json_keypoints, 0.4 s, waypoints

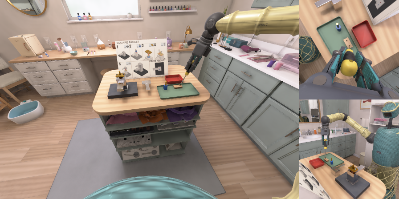R 759 -311 175, 16 21 -96, 77 -63 -1, 31. Base. Camera 133 -36 463, 76 -2 -65, -4 -100 -2
{"arm": {"points": [739.3, -336.8, 290.2, 739.0, -295.2, 174.9, 778.2, -327.1, 174.3]}, "base": [0.0, 0.0, 0.000]}

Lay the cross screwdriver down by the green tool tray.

{"arm": {"points": [755.9, -317.2, 288.0, 760.5, -292.9, 170.2, 776.0, -305.6, 169.9]}, "base": [0.2, 0.0, 0.000]}
